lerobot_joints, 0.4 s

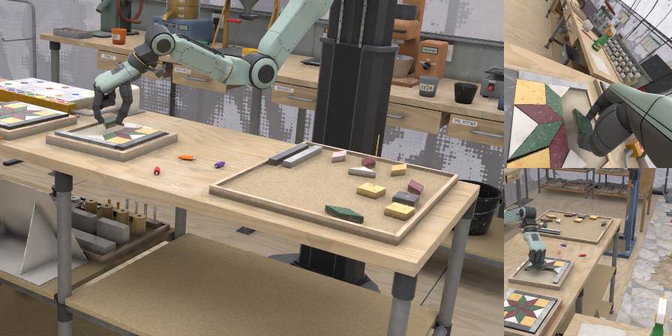R joints 15 32 81 -17 -76 8, 740 -228 61, -6 -17 -98, 88 -47 3, 16, tips 19 32 148, 20 81 149, 8 54 76, -13 52 67. Torso joints 664. Base. Camera 1836 1290 535, -71 -63 -31, -68 73 8
{"j1.pos": 14.8, "j2.pos": 31.6, "j3.pos": 80.7, "j4.pos": -16.8, "j5.pos": -76.1, "j6.pos": 8.3, "grip.pos": 14, "thumb_x.pos": 19.3, "thumb_y.pos": 31.9, "thumb_z.pos": 148.1, "index_x.pos": 20.2, "index_y.pos": 80.6, "index_z.pos": 149.4, "middle_x.pos": 8.4, "middle_y.pos": 53.7, "middle_z.pos": 75.8, "ring_x.pos": -13.5, "ring_y.pos": 51.8, "ring_z.pos": 67.2, "t1.pos": 664.2, "forward.pos": 0.0, "left.pos": 0.0, "turn_left.pos": 0.0}

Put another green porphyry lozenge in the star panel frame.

{"j1.pos": 14.7, "j2.pos": 30.7, "j3.pos": 78.9, "j4.pos": -17.3, "j5.pos": -73.4, "j6.pos": 9.9, "grip.pos": 1, "thumb_x.pos": 20.8, "thumb_y.pos": 50.7, "thumb_z.pos": 143.1, "index_x.pos": 22.6, "index_y.pos": 62.8, "index_z.pos": 144.4, "middle_x.pos": 8.5, "middle_y.pos": 53.7, "middle_z.pos": 75.7, "ring_x.pos": -13.5, "ring_y.pos": 51.8, "ring_z.pos": 67.1, "t1.pos": 664.2, "forward.pos": 0.0, "left.pos": 0.0, "turn_left.pos": 0.0}
